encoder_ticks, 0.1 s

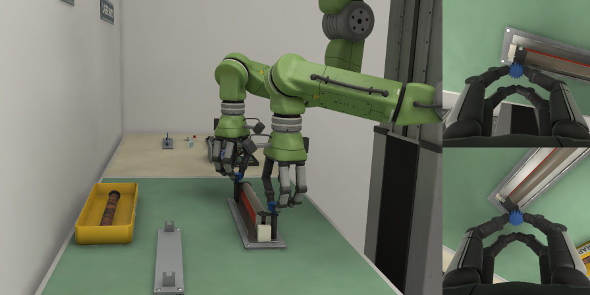R joints -10 -31 23 113 132 131 98, 304 -157 83, 0 0 -100, 71 70 0, 17, tips 18 -17 147, 18 17 146, -18 5 142, -18 -5 142. L joints -30 -42 30 113 136 126 -95, 248 98 82, 0 -1 -100, 15 -99 1, 17, tips 18 16 146, 18 -17 146, -18 -5 142, -18 5 142. Torso joints 823. Base. Camera 544 993 377, -18 -96 -19, -98 18 2
1933,1691,2307,3331,3553,3542,3159,17,18,-17,147,18,17,146,-18,5,142,-18,-5,142,1703,1572,2390,3328,3598,3476,963,17,18,16,146,18,-17,146,-18,-5,142,-18,5,142,823,0,0,2048

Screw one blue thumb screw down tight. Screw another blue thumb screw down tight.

1939,1698,2267,3366,3544,3549,3487,2,18,5,137,17,-12,132,-18,-12,133,-18,12,133,1723,1539,2429,3309,3606,3451,622,2,18,-7,135,18,14,130,-18,14,131,-18,-14,131,824,0,0,2048
